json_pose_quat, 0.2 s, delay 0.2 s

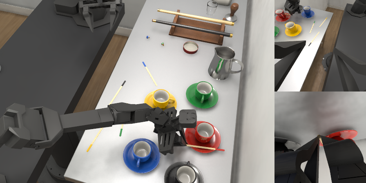R 620 -116 27, 64 9 -76, -14 99 0, 5. L 245 160 188, 27 -72 -64, -96 -19 -18, 66. Camera 587 -546 835, -17 58 -80, 96 29 0
{"right": {"position": [0.620, -0.116, 0.027], "rotation": [0.344, -0.064, 0.936, 0.023], "gripper": 0.005}, "left": {"position": [0.245, 0.160, 0.188], "rotation": [0.200, 0.674, -0.603, 0.376], "gripper": 0.066}}

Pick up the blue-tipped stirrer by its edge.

{"right": {"position": [0.618, -0.117, 0.025], "rotation": [0.339, -0.064, 0.939, 0.020], "gripper": 0.016}}
